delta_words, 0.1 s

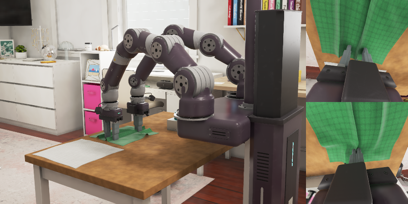R -74 451 1689, 0 100 0, -80 0 60, 2. L -185 451 1566, 0 100 0, 80 0 -60, 36. Base. Camera 465, 0 19 98, 100 2 0

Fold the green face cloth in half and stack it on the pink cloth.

R down 2 tipaway 0 close 2 L down 2 tipaway 0 open 1 B500500500
